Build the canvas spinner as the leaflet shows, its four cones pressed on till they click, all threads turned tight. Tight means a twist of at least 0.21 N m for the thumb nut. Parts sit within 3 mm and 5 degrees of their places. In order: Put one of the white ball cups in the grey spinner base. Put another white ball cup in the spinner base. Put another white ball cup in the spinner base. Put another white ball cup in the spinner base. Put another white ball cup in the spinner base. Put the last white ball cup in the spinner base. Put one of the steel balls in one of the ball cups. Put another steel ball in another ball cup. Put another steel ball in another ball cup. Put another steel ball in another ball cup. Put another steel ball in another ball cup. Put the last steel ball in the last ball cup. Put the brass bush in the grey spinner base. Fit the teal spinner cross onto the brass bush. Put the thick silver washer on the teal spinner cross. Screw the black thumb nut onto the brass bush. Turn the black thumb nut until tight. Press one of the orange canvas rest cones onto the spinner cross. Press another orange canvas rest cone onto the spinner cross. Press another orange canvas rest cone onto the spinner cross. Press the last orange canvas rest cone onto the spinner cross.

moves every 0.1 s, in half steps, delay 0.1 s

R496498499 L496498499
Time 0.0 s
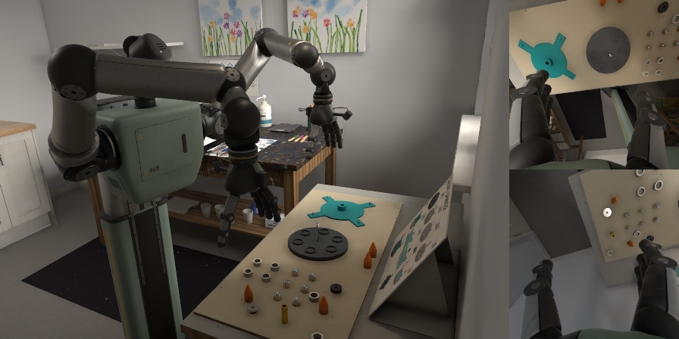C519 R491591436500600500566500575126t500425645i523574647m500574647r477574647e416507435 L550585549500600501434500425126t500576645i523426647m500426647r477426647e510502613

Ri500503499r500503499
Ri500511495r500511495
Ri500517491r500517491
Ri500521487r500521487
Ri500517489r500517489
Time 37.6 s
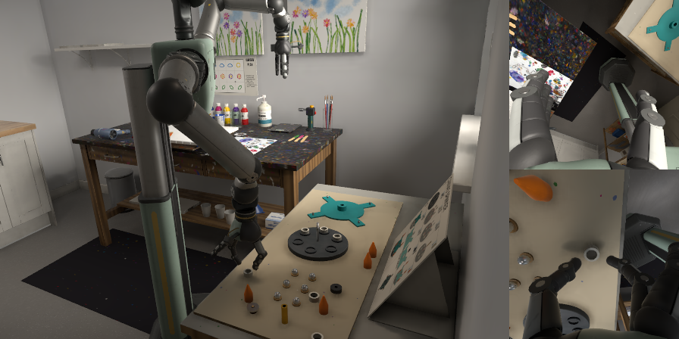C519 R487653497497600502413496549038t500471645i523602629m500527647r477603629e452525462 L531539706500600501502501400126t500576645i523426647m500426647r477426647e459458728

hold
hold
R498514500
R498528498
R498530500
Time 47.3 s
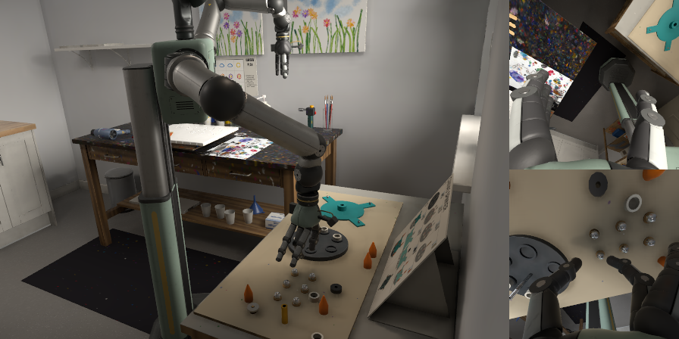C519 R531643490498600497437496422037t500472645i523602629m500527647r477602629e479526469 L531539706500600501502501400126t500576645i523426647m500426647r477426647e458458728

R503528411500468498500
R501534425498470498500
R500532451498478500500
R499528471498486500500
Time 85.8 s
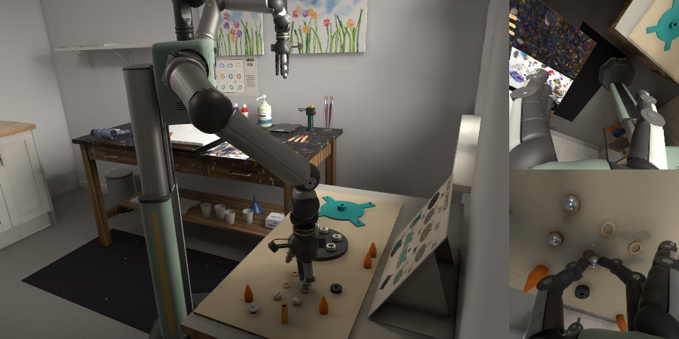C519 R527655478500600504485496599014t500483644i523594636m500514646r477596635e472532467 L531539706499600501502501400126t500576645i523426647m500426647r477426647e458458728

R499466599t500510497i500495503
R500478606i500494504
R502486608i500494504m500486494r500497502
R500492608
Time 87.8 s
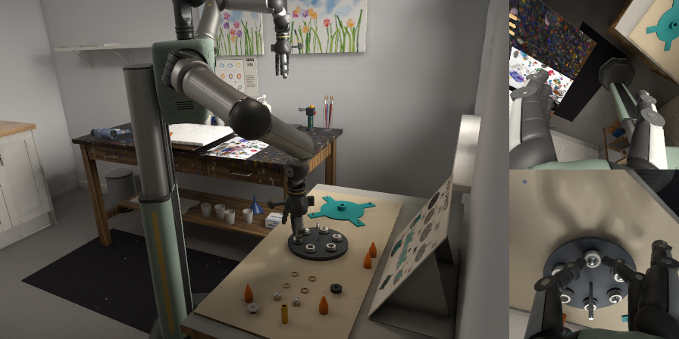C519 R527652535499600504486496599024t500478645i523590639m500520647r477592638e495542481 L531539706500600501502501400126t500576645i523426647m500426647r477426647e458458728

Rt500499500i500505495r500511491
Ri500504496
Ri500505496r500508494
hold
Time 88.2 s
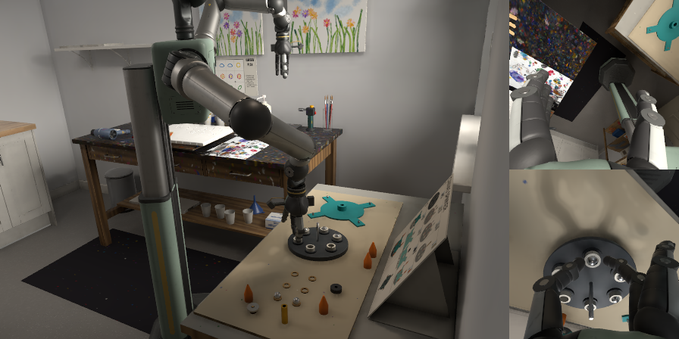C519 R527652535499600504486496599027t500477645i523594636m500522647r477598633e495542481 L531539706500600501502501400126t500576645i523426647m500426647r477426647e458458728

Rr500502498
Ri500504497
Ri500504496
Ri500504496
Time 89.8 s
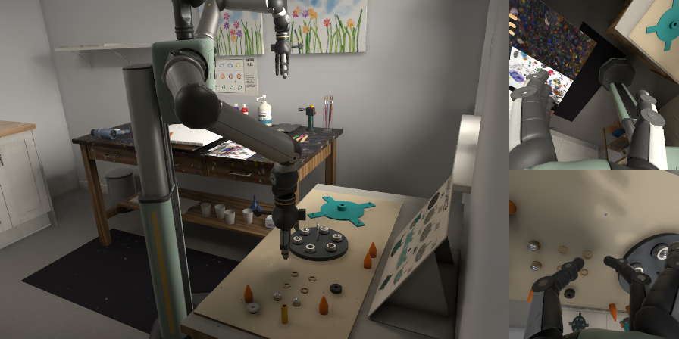C519 R516645496501600504522496597030t500475645i523602629m500523647r477602629e464528464 L531539706500600501502501400126t500576645i523426647m500426647r477426647e458458728

R467514407500526500500
R470520418498524500500
R475526431498524500500
R485526457500516500500
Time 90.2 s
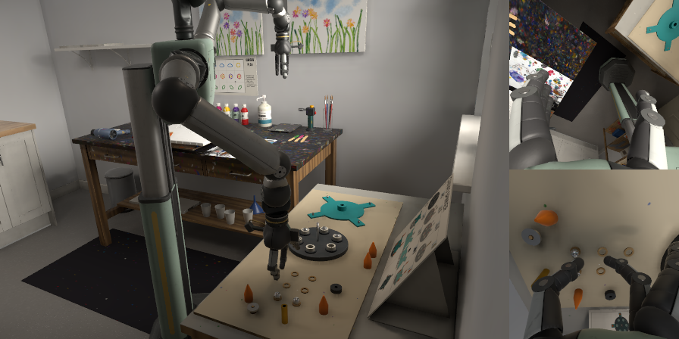C519 R509648476501600504541496591030t500475645i523602629m500523647r477602629e455525462 L531539706500600501502501400126t500576645i523426647m500426647r477426647e458458728

R490524476500510500500
R495516491
R496506499
hold
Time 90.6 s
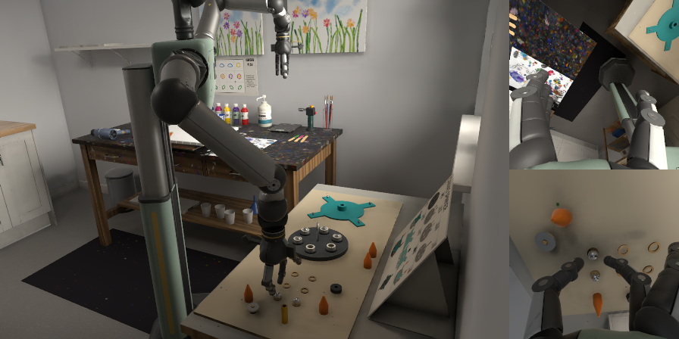C519 R507653469502600504549496587030t500475645i523602629m500523647r477602629e455525462 L531539706500600501502501400126t500576645i523426647m500426647r477426647e459458728

hold
R499514504
R502528502
R502530502
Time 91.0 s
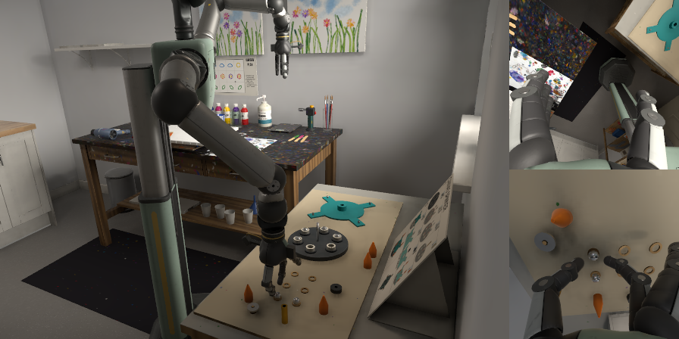C519 R507654469502600504549496587030t500475645i523602629m500523647r477602629e455526463 L531539706500600501502501400126t500576645i523426647m500426647r477426647e458458728

R500524502t500502500m500498500
R497514504t500505500m500495500
Rm500495500
R497500504t500505500m500495500
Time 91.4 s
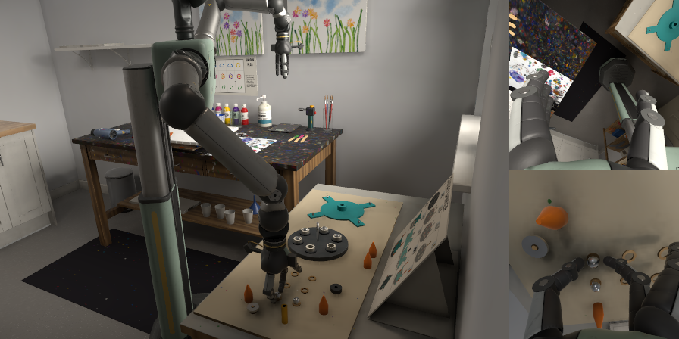C519 R508660469502600504549496587027t500477645i523602629m500521647r477602629e458529463 L532539706499600501502501400126t500576645i523426647m500426647r477426647e459458728

Rt500505500m500495500
Rt500502500m500499500
Rt500504499i500499501m500494498r500499501
Rt500507497i500496503m500489495r500495504
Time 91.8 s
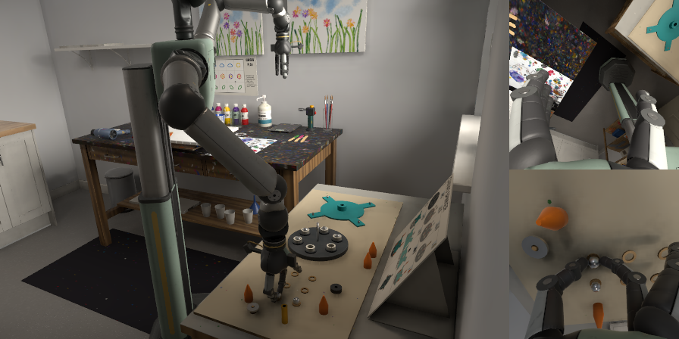C519 R507660469502600504549496587017t500481645i523602629m500516647r477602629e458529463 L531539706500600501502501400126t500576645i523426647m500426647r477426647e458458728

Rt500511496i500494505m500484493r500494505
R497498504t500510496i500494505r500494505
R503480509i500494505m500486495r500494505
R511462516i500493505r500494505
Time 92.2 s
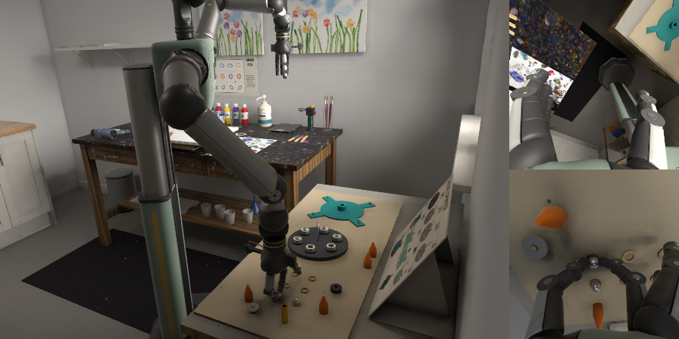C519 R508660469502600504549496587014t500483644i523597633m500514646r477597634e458529463 L531539706500600501502501400126t500576645i523426647m500426647r477426647e459458728

R524450535i500493504r500493505
R539446554i500493504r500494504
R552448564i500493504
R557456571i500494504r500496502e543508508
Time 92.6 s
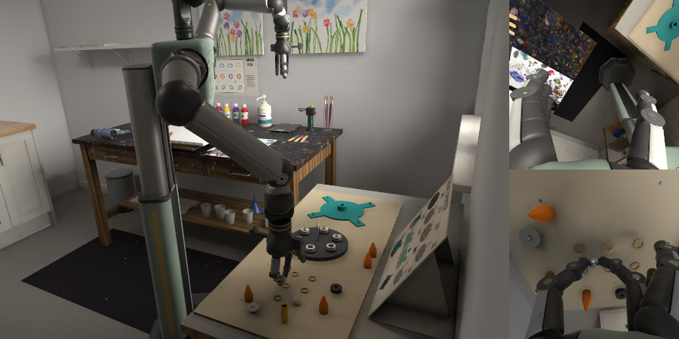C519 R513649475502600504548496587014t500483644i523589639m500514646r477590640e457526463 L531539706500600501502501400126t500576645i523426647m500426647r477426647e458458728

R560464575i500494503r500496502e555508512
R560470575i500494503r500496502
R562476578i500494503r500496502
R562482578r500496502
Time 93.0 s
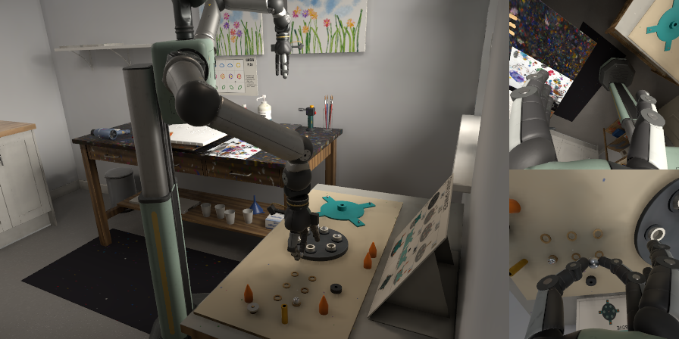C519 R527641491502600504548496587014t500483644i523582643m500514646r477585642e468528465 L531539706499600501502501400126t500576645i523426647m500426647r477426647e459458728

R565490580
R564500578r500496502
R562512578
R556528573498500500500
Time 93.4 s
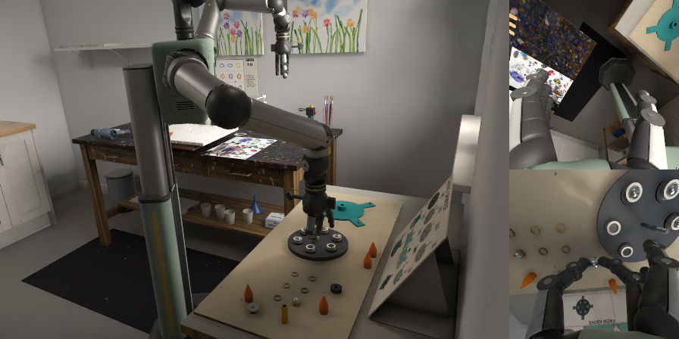C519 R541638508502600504549496587014t500483644i523578645m500514646r477581644e485532472 L531539706500600501502501400126t500576645i523426647m500426647r477426647e458458728

R543544556e557526544
R530552540
R515546521
R502538511t500507498m500489496r500499500
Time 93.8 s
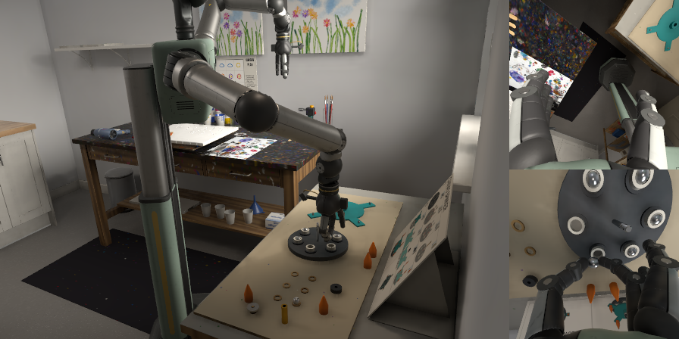C519 R552647520501600503549497587014t500483644i523578645m500514646r477579645e499538483 L532539706499600501502501400126t500576645i523426647m500426647r477426647e458458728

R497522504t500502499m500496499
Rt500499500m500501500r500501500
Rr500501500
Rt500499500m500501500
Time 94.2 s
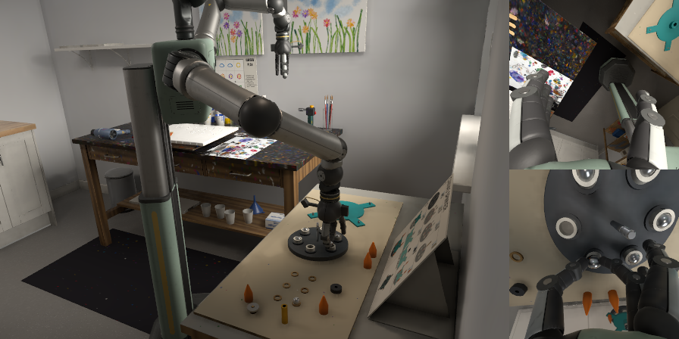C519 R552652521502600503549496587015t500482644i523578645m500515646r477578645e500541485 L531539706500600501502501400126t500576645i523426647m500426647r477426647e458458728

Rt500499500
Rt500497500m500503500
Rt500496500i500511494m500505500r500510494
Ri500514492m500505500r500514492
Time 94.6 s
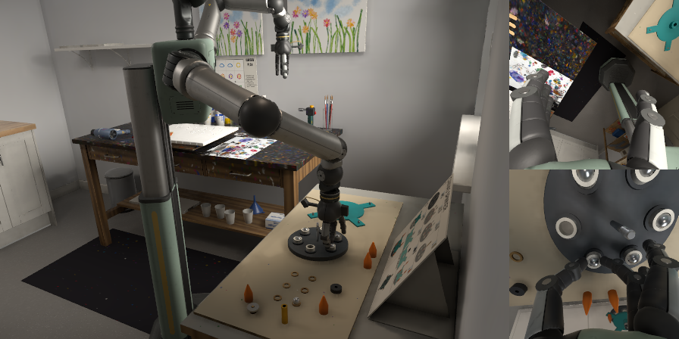C519 R552652521502600503549496587018t500481645i523578645m500517646r477579645e500541485 L531539706500600501502501400126t500576645i523426647m500426647r477426647e458458728

Rt500497500i500514492r500514492
Ri500512492m500502500r500513491
Ri500510493r500508493
Ri500508494
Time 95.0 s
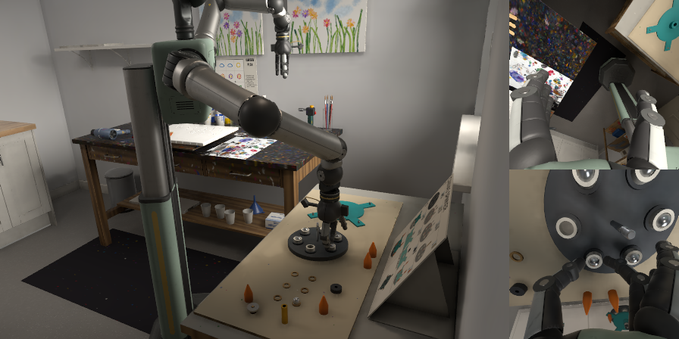C519 R552652521502600503549496587027t500477645i523593637m500521647r477595636e500541485 L531539706500600501502501400126t500576645i523426647m500426647r477426647e458458728

Ri500506495r500504497
Ri500504497r500503498
hold
Rr500504496
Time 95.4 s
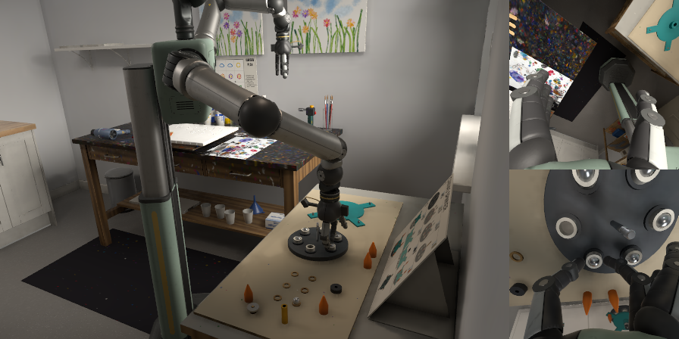C519 R552652521502600503549496587028t500477645i523602630m500522647r477598634e500541485 L531539706500600501502501400126t500576645i523426647m500426647r477426647e458458728

R498498502t500499500m500501500r500504496
R494480497
R490460486500496500500
R474450461500488500500
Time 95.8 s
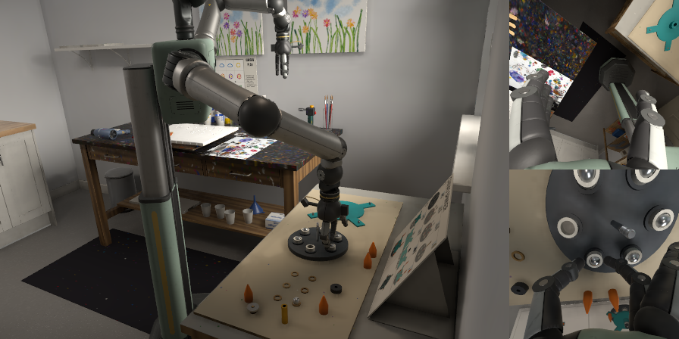C519 R552651521502600503549496587029t500476645i523603629m500522647r477602630e499540484 L531539706499600501502501400126t500576645i523426647m500426647r477426647e458458728

R459452434500480500500
R449464418500478500500
R448476412500478500500
R447488410500478500500
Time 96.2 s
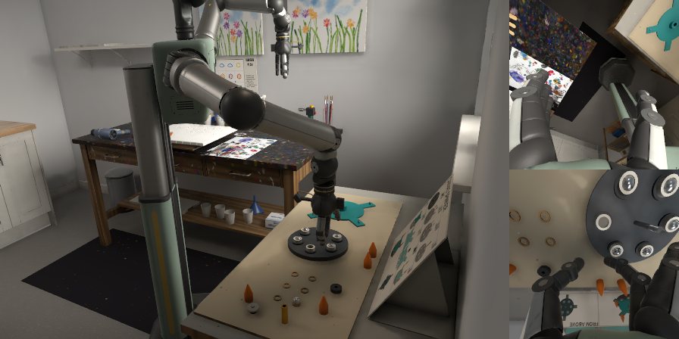C519 R545641507502600503537496593029t500476645i523603629m500523647r477602629e488533474 L531539706500600500502500400126t500576645i523426647m500426647r477426647e458458728

R447496410500478502500
R445504409500478502500
R447512410500478500500
R447520410500478500500
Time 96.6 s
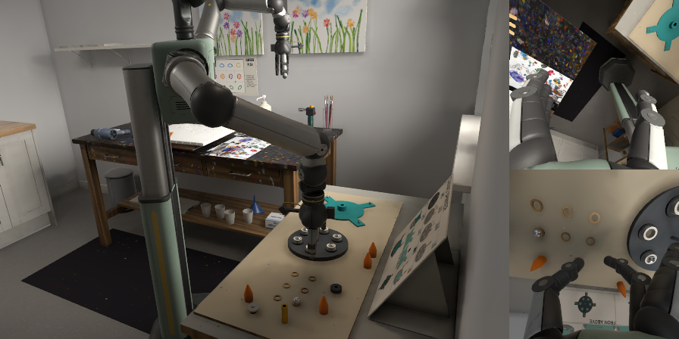C519 R533640487501600504521496598029t500476645i523603629m500523647r477602629e473529467 L531539706500600501502501400126t500576645i523426647m500426647r477426647e458458728

R448528414500480500500
R456536425500480500500
R466542441500482500500
R478544466500488500500
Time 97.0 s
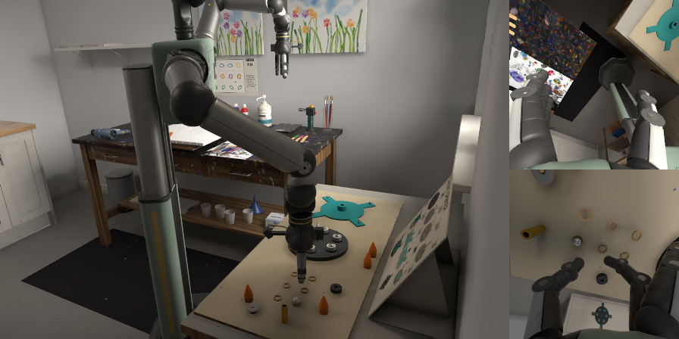C519 R523646468500600504505496600029t500476645i523603629m500523647r477602629e464527464 L531539706500600501502501400126t500576645i523426647m500426647r477426647e458458728

R488536486498494500500
R494520497
hold
hold
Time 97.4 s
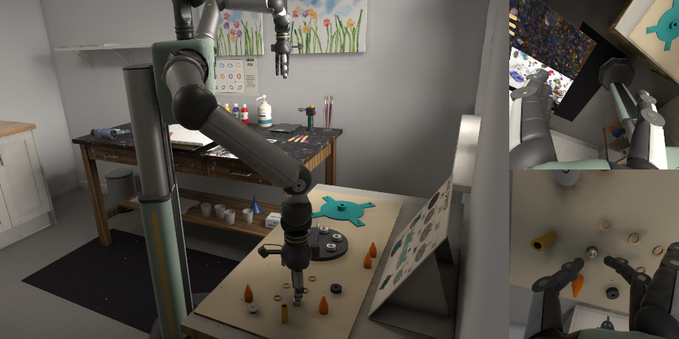C519 R520653462500600504499496600029t500476645i523603629m500523647r477602629e465530465 L532539706499600501502501400126t500576645i523426647m500426647r477426647e458458728

hold
R495514503e517506505
R493528503
R498526502
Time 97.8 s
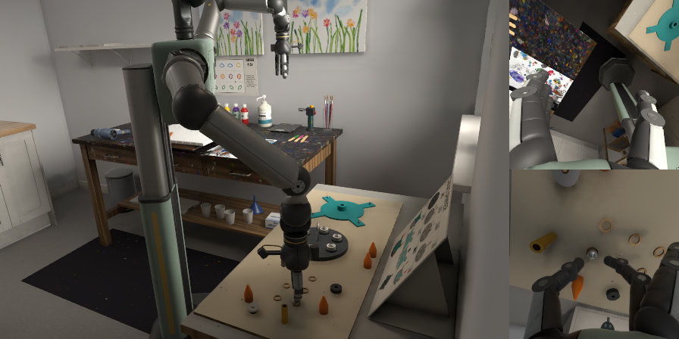C519 R519655462500600504499496600029t500476645i523603629m500523647r477602629e466530465 L531539706500600501502501400126t500576645i523426647m500426647r477426647e458458728

R496522501500500500500t500501500m500498500
R497512504t500504500m500495500
R495506503
Rt500504500m500495500
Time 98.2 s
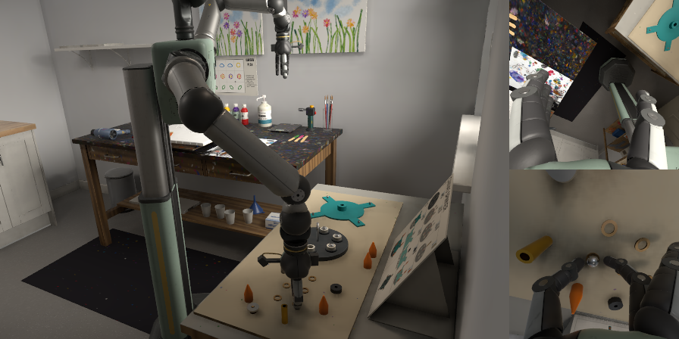C519 R519659462500600504498496600027t500476645i523603629m500521647r477602629e468531466 L531539706499600501502501400126t500576645i523426647m500426647r477426647e458458728

Rt500504500m500495500
Rt500504500
Rt500504500
Rt500502499m500495498r500499501
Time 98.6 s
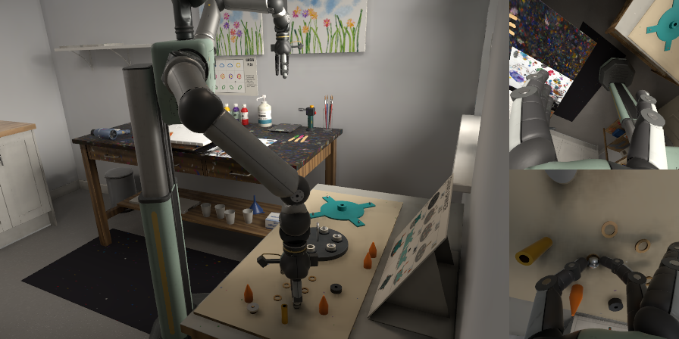C519 R519660462500600504498496600017t500481645i523603629m500516647r477602629e468532466 L531539706500600501502501400126t500576645i523426647m500426647r477426647e458458728

Rt500506498i500497503m500489496r500496503
R499496506t500509496i500493506m500483493r500494505
R502480514500496500500i500492506m500485494r500494505
R505462527500492500500t500510496i500493506m500485494r500494505
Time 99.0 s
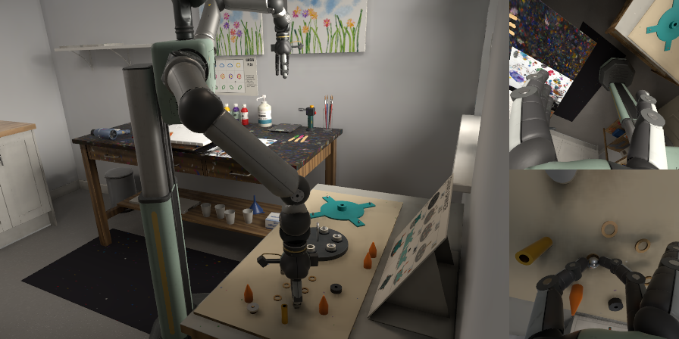C519 R519659462500600504498496600014t500482644i523600632m500513646r477599631e468531466 L531539706500600501502501400126t500576645i523426647m500426647r477426647e458458728

R511456555500486500500i500494505r500494505
R519458580500480500500i500493504r500493505
R526468598500476500500r500493504
R529478604500476500500i500497502r500493504
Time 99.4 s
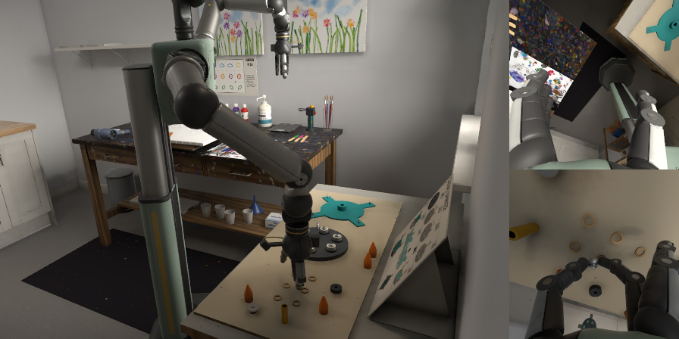C519 R522651473500600504488496599013t500482644i523592638m500513646r477592637e466529465 L531539706500600501502501400126t500576645i523426647m500426647r477426647e458458728

R528486606500476502500r500493504
R528492606500476502500r500493504e553510519
R528498606500476500500r500493504e559510524
R527502604500476500500
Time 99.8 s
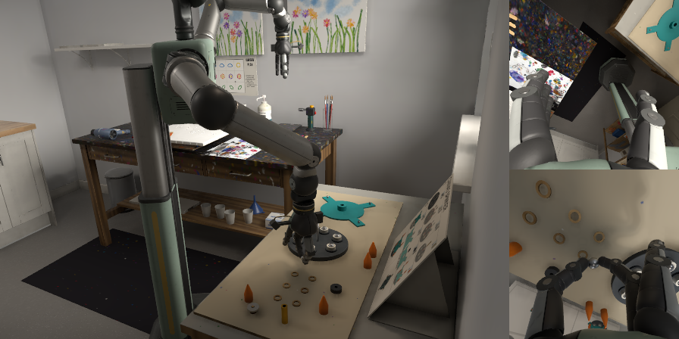C519 R529647496499600503470496595013t500482644i523586642m500513646r477584642e476531468 L531539706499600501502501400126t500576645i523426647m500426647r477426647e458458728

R522510597500476500500r500496502
R518518582502478500500
R512522557502482500500
R508524534500490500500t500508498i500502499m500489496
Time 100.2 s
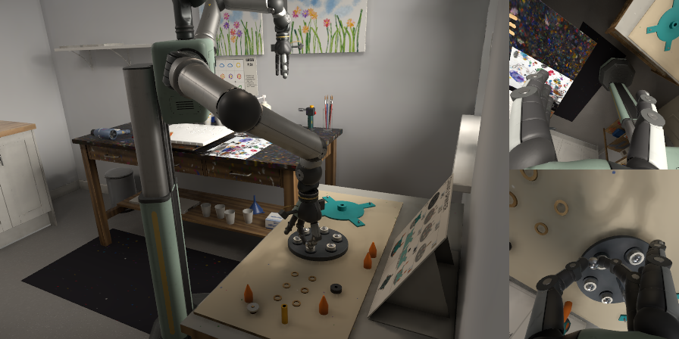C519 R534649516498600504453496588013t500482644i523586642m500513646r477579645e490535476 L531539706500600501502501400126t500576645i523426647m500426647r477426647e458458728

R502516514t500503499i500501500m500496499
R499506506500498500500t500499500m500501500r500501500
Ri500499500
Rt500499500
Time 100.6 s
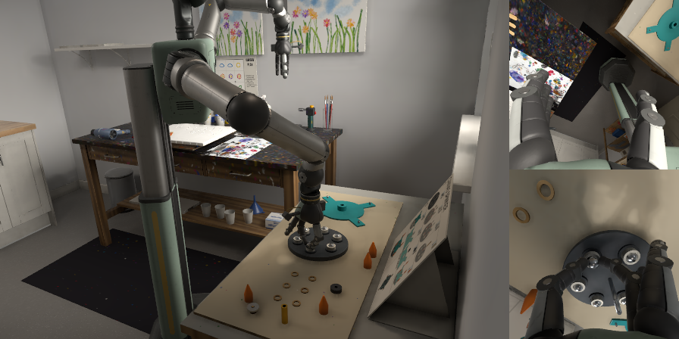C519 R536653520498600503449496586015t500482644i523587642m500515647r477578645e493538479 L531539706500600501502501400126t500576645i523426647m500426647r477426647e458458728

Rt500499500m500500499
Rt500497500i500504498m500503500r500501499
Rt500495500i500507496m500506500r500506496
Rt500496500i500512492m500506500r500512493
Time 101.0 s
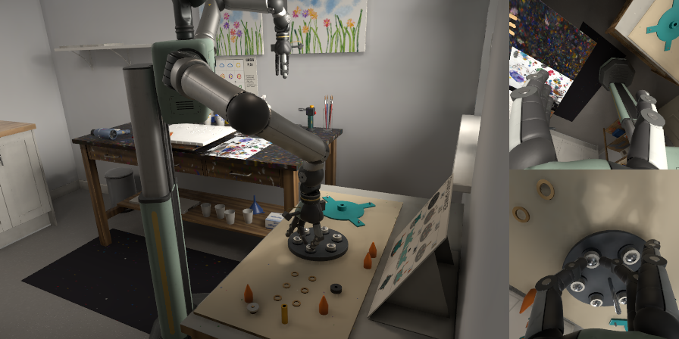C519 R536652520498600504449496586018t500480645i523582644m500515646r477579645e493538479 L531539706500600501502501400126t500576645i523426647m500426647r477426647e458458728

Rt500498500i500515489m500504500r500514492
Ri500510492r500513491
Ri500508494r500511491
Rr500509493
